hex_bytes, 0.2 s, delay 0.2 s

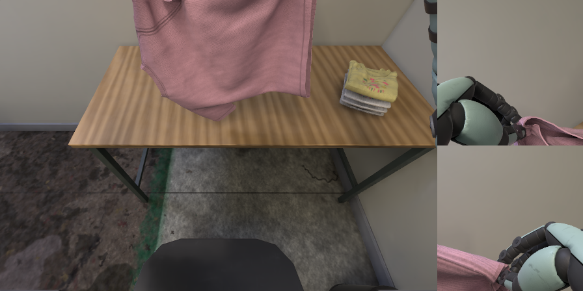R 154 107 460, -38 80 46, -1 -50 87, 0, tips 12 38 102, 22 45 104, 4 47 104. L -145 104 457, 37 80 46, 0 50 -87, 0, tips 14 -37 103, 18 -48 106, 4 -43 104. Base. Head 0 52. Camera 615, 0 83 56, 100 0 0

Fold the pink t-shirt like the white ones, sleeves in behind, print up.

80A80780C800800800FFF8008008008008008008008008007F07FA804800800800FFF8008008008008008008008008007E37E7801800800
